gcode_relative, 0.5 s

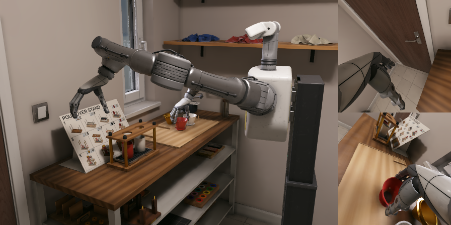R 596 -504 934, 0 0 -100, 67 74 0, 90, tips 10 1 135, 25 108 136, 6 105 135, -11 105 131. L 676 408 1230, 0 0 -100, -71 -71 0, 104, tips 9 10 133, 25 -112 135, 7 -113 135, -11 -113 131. Base. Camera -7 1433 1564, 32 -91 -27, -94 -33 -1

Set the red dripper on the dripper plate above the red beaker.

T1 G91 G1 X0.0 Y0.0 Z0.0 A0.0 B0.0 C0.0 S71.0
T1 M100 (thumb) 3.2 27.4 -8.5
T1 M100 (index) -1.9 -20.4 -0.2
T1 M100 (middle) 0.1 -13.5 -1.0
T1 M100 (ring) 0.0 -9.6 0.9
